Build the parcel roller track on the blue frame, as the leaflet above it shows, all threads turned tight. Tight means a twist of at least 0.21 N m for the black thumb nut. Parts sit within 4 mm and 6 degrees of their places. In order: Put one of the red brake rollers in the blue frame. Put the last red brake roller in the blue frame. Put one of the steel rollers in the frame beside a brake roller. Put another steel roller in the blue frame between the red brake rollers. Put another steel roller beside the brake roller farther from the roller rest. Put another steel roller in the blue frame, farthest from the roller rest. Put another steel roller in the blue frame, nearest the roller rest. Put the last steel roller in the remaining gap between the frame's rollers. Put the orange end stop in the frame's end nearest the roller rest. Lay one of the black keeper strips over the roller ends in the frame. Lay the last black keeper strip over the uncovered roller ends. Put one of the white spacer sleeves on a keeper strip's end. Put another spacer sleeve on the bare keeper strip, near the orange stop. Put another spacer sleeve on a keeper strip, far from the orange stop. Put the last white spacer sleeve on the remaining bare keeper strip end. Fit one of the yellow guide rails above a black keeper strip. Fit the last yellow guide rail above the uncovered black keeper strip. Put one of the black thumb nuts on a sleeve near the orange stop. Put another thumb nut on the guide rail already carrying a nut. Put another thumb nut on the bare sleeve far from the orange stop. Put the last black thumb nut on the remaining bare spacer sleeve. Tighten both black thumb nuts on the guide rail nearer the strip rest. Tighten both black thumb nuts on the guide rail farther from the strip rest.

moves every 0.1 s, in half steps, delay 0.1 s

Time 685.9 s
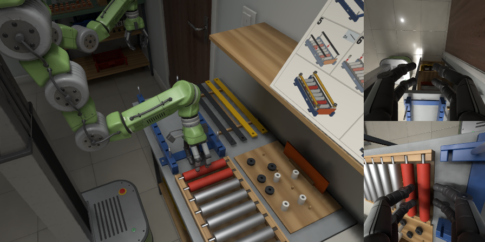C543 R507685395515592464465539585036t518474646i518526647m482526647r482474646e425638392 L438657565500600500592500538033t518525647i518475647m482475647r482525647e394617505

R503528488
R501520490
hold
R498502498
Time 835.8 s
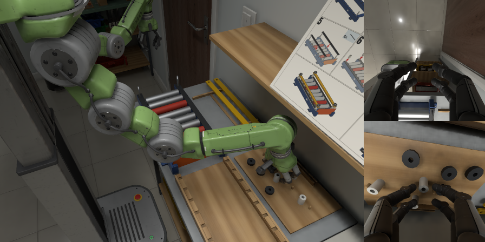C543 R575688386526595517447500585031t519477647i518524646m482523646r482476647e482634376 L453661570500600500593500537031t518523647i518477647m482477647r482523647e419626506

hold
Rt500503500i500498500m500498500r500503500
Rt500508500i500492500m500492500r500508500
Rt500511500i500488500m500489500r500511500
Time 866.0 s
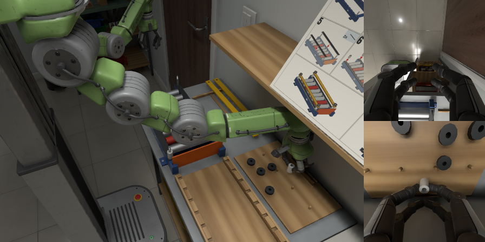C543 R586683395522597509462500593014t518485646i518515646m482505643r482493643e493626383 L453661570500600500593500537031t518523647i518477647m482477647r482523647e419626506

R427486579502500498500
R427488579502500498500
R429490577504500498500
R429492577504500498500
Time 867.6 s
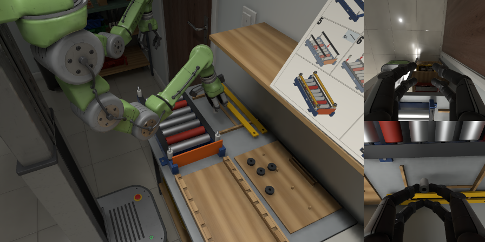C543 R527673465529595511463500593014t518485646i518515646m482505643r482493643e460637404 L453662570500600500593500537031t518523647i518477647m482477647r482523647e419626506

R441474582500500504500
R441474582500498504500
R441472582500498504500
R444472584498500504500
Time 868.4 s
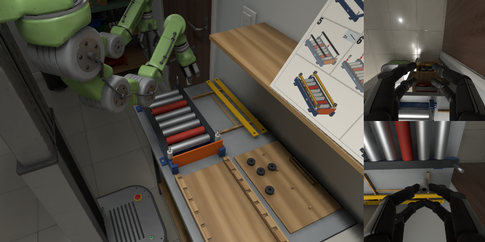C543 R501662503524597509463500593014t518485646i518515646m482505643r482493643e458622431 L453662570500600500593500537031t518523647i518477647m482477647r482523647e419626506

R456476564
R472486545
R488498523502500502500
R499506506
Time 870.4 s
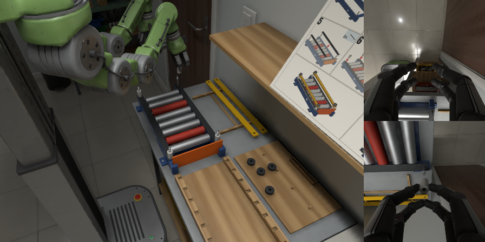C543 R494660517521597509463500593014t518485646i518515646m482505643r482493643e457615439 L453662570500600500593500537031t518523647i518477647m482477647r482523647e419626506

R491504493
R487508493
R485510493498500500500
R489512493
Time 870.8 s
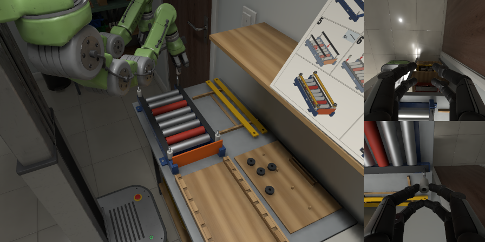C543 R492662516521597509463500593014t518485646i518515646m482505643r482493643e456616438 L453662570500600500593500537031t518523647i518477647m482477647r482523647e419626506

R493514495
R496512496
R498508496
hold
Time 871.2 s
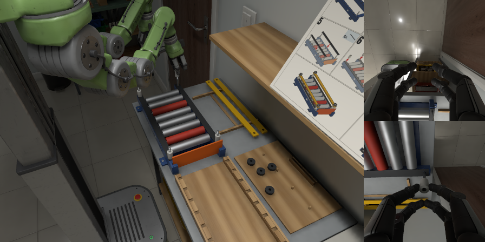C543 R491665516521597508463501593014t518485646i518515646m482505643r482493643e455617438 L453662570500600500593500537031t518523647i518477647m482477647r482523647e419626506

R500500496
hold
hold
R500506496
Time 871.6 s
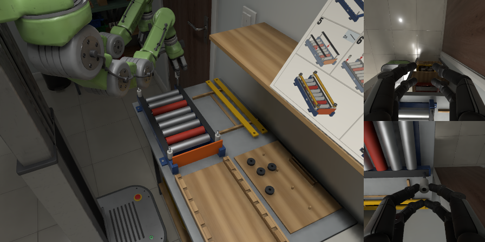C543 R491665516521597508463501593014t518485646i518515646m482505643r482493643e455618438 L453662570500600500593500537031t518523647i518477647m482477647r482523647e419626506

R500516496
R498530496
R498538498
R498538496
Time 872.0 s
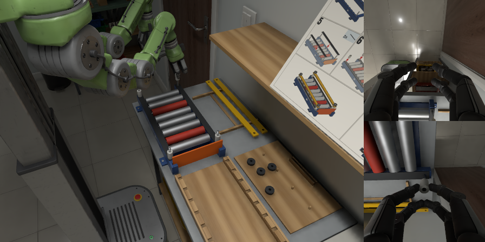C543 R491671516521597507463501593014t518486646i518515646m482505643r482493643e455619437 L453662570500600500593500537031t518523647i518477647m482477647r482523647e419626506

R498532496
R498522496
R498512496
R498504496
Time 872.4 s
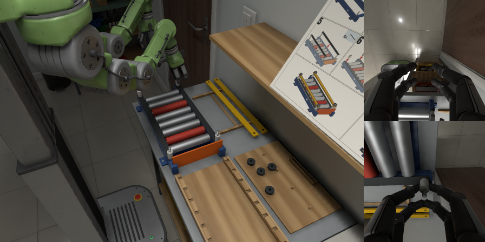C543 R491677516521597508463501593014t518486646i518515647m482505643r482493643e455620437 L453662570500600500593500537031t518523647i518477647m482477647r482523647e419626506

hold
hold
R500498496t500509497i500486494m500494497r500506497
Rt500503499i500495498m500498499r500502499
Rt500499500i500501500m500501500r500499500
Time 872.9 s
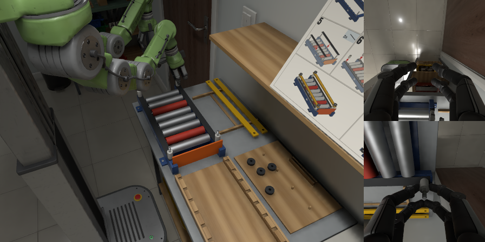C543 R491677516521597508463501593014t518485647i518516647m482505643r482493643e455620437 L453662570500600500593500537031t518523647i518477647m482477647r482523647e419626506

Rt500499500i500501500m500501500r500499500
Rt500498500i500501500m500502500r500498500
Rt500498500i500502500m500502500r500498500
Rt500495500i500505500m500508501r500493501
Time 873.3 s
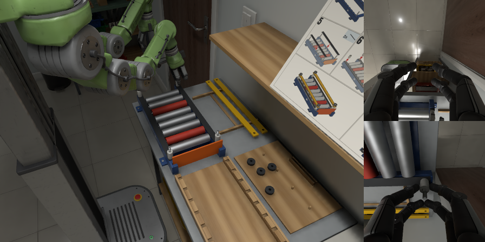C543 R491677516521597508463501593019t518483647i518518647m482508644r482491643e455620437 L453662570500600500593500537031t518523647i518477647m482477647r482523647e419626506

Rt500494500i500506500m500513502r500489502
Rm500512502r500489502
Rm500509502r500492502
Rr500495501
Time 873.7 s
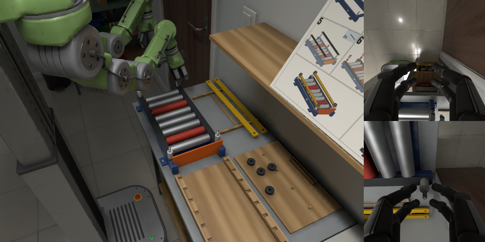C543 R491677516521597508463501593030t518477647i518523647m482520646r482480646e455620437 L453662570500600500593500537031t518523647i518477647m482477647r482523647e419626506

Rm500503501r500497501
R498496498
R498484496 L505500493
R500468496 L513502487
R500452496 L524506480500500498500
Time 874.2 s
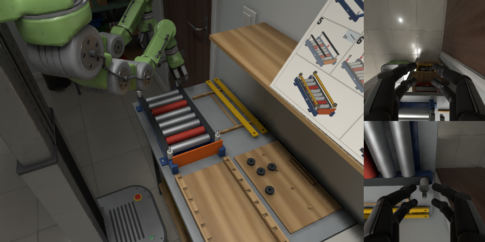C543 R491675516521597508463501593031t518477647i518524647m482523647r482477647e455620437 L454662570500600500593500537031t518523647i518477647m482477647r482523647e420626505

R500446496 L534508473
R503460494500496500500 L543512468502500498500e511506485
R511478487498492500500e506500497 L549516463502500496500
R525492472496484498500e513512487 L549516463502500496500
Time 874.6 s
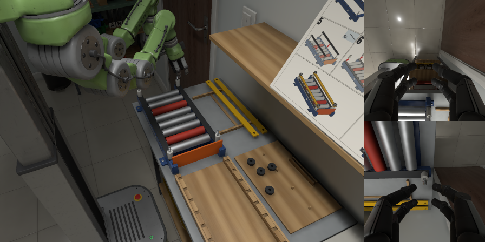C543 R492666515521597508461501592031t518477647i518524647m482523647r482477647e456619437 L462665564501600501593499537031t518523647i518477647m482477647r482523647e422628502

R540500458494474499500e518518474 L549514463502500496500
R548504449494468499500e521518468 L551512463
R551508445494466499500e521518466 L551514461502500496500
R551512443494466499500e521518466 L551514463
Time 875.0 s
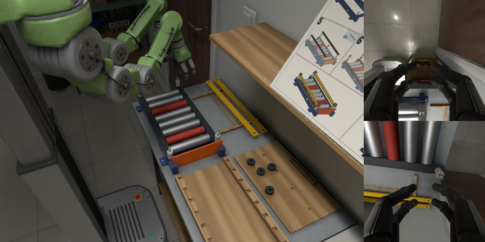C543 R501666506520598509443504582031t518477647i518524647m482523647r482477647e460623430 L474668556503600502593496537031t518523647i518477647m482477647r482523647e425631498

R551516443492466497500e519516468 L549516463502500496500
R551520445492466497500e519516468 L549516463
R551520445492466497500e519514468 L549514465502500496500
R551522443492464497500e517514468 L549514465502500496500
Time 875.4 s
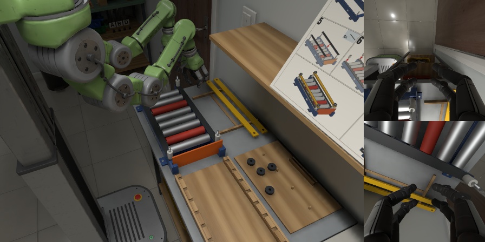C543 R511670496519598509426509567031t518477647i518524647m482523647r482477647e463626424 L484672550505600502593494537031t518523647i518477647m482477647r482523647e428632496

R551524443492464499500e517514470 L549516463502500496500e510500495
R551524443494466499500 L551514461502500496500e515494489
R551520443494466497500 L551514463502500496500e519498490
R549520441492466497500e509504485 L549514463e521504492
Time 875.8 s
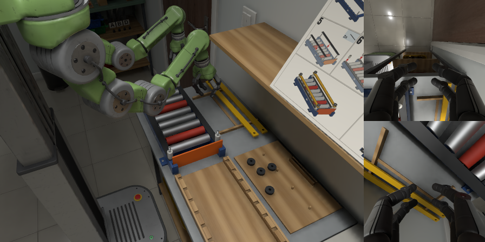C543 R524675482518598508410513541031t518477647i518524647m482523647r482477647e467630416 L496676541508600504592491537031t518523647i518477647m482477647r482523647e432632493

R551520441492464499500e520506476 L549516463500500496500e514502497
R553518441494464499500e515502489 L551514465502500496500e523498492
R551518439494466499500e520504476 L549516463502500496500e516498495
R551514439494466499500e511500487 L549514463502500496500e523496492
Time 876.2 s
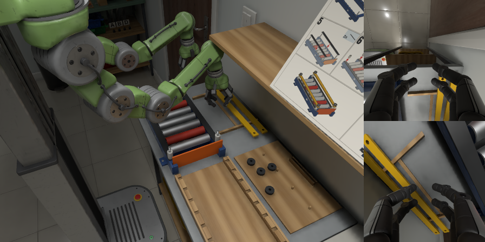C543 R536680470517598508402516514031t518477647i518524647m482523647r482477647e471631410 L508680534510599504592489537031t518523647i518477647m482477647r482523647e437632491

R553512441494466497500 L549514463502500496500
R553512439492466499500 L551514463502500496500
R553512441492464499500 L549514463502500496500
R551512441494464499500 L543512468502500496500
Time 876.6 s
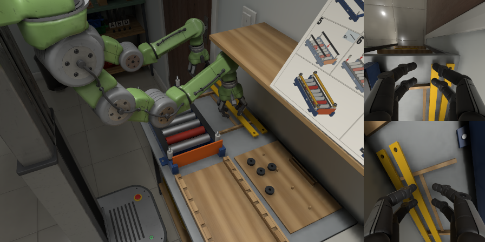C543 R548683457516599507402517487031t518477647i518524647m482523647r482477647e477630406 L519684526512599505592487537031t518523647i518477647m482477647r482523647e443630489

R549510443494466499500 L538512472
R538506454496474498500 L526508479
R523504468496482498500 L515502487
R510500483 L505500493500500498500
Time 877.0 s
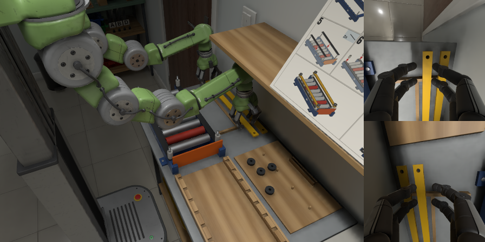C543 R558686446515599507408516465031t518477647i518524647m482523647r482477647e481628403 L527686521513599506592485537031t518523647i518477647m482477647r482523647e447629488

hold
hold
R498498500 L498498498
hold
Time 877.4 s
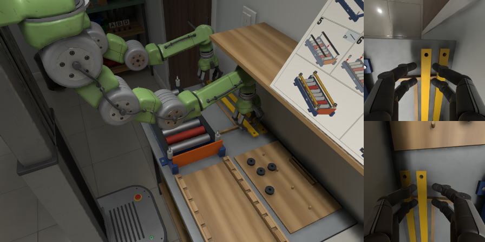C543 R558686445515599506409516463031t518477647i518524647m482523647r482477647e482628403 L527686521514599506592485537031t518523647i518477647m482477647r482523647e447629488

hold
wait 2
R496498500
hold
hold
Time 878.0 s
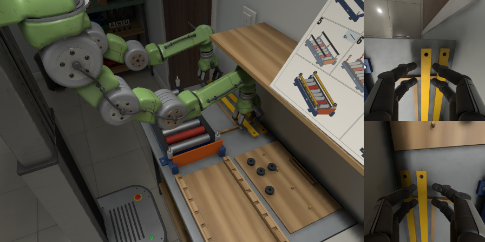C543 R558686445515599506409516463031t518477647i518524647m482523647r482477647e482628403 L528686521514599506592485537031t518523647i518477647m482477647r482523647e447629488

hold
R500502500500498500500 L500500500502500498500
R502506502 L502504500
R504512504 L502512500
R504518504 L504518502500498498500
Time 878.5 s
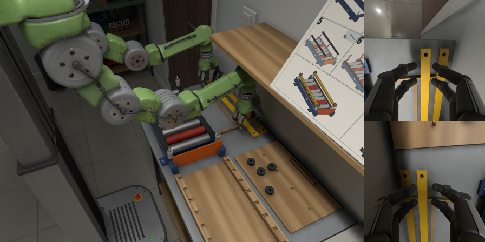C543 R559687445515599506409516462031t518477647i518524647m482523647r482477647e483628403 L528687521515599506592484537031t518523647i518477647m482477647r482523647e447629488

R504522502502500500500 L502522502
R502522502 L502520502
R500516500 L500514500
R500508500 L500506500
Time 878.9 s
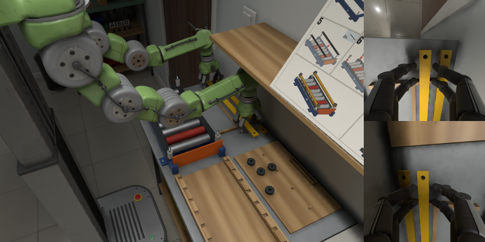C543 R560692446515599506409516462031t518477647i518524647m482523647r482477647e483628404 L529692522516599506591483538031t518523647i518477647m482477647r482523647e448629488

L498502498
hold
hold
hold
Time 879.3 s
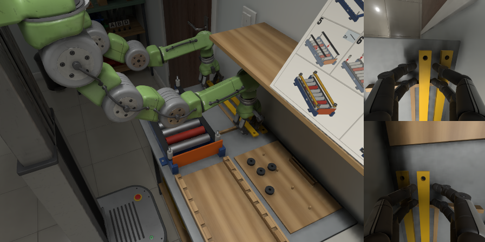C543 R560693446515599507409516462031t518477647i518524647m482523647r482477647e484628404 L529693521516599506591483538031t518523647i518477647m482477647r482523647e447629488

Rt500505500i500494500m500495500r500505500 Lt500495500i500505500m500506500r500495500
hold
Rt500505500i500494500m500494500r500505500 Lt500495500i500505500m500506500r500495500
Ri500494500m500494500r500505500 Lt500499500i500506500m500501500r500494500
Rt500503499i500495498m500495498r500504499 Lt500498499i500502499m500503499r500498499
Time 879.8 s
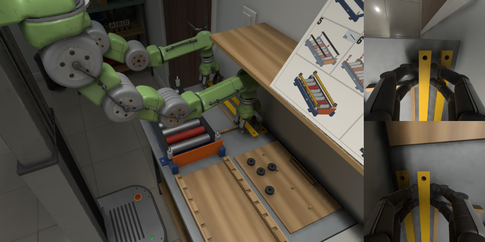C543 R560693446515599507409516462022t518481647i518519648m482519647r482481647e484628404 L529693521516599506591483538022t518519647i518481647m482481647r482519647e447629488

Rt500509496i500488495m500488495r500512495 Lt500493497i500509496m500511496r500491496
Rt500514495i500481492m500482492r500519492 Lt500488495i500516493m500518493r500484493
Rt500514494i500480491m500480491r500520491 Lt500485495i500520492m500522491r500480492
Lt500486495
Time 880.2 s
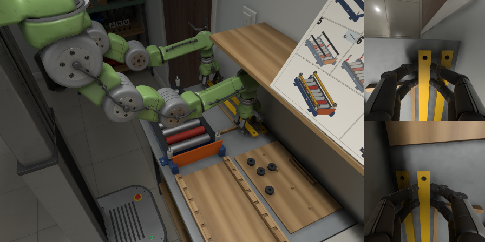C543 R560693446515599507409516462019t518483646i518518647m482518646r482483646e484628404 L529693521516599506591483538019t518517646i518482646m482482647r482517646e447629488

Rr500518493 Lt500487495
R496494498 L498494498
R496484496 L496484498
R483474492500500496500 L483474494502500498500
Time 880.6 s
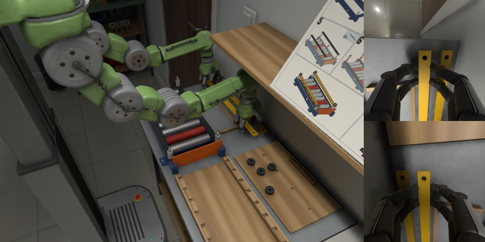C543 R560692446515599507409516462019t518483646i518518646m482517646r482483646e483628403 L529692521516599506591483537019t518517646i518482646m482482647r482517646e447629488

R462466483501500494500 L464466485504500496500
R439462474503500492500 L441462475503500492500
R423462467505500489500 L423462467503500490500
R414460464503500492500 L416460466503500492500
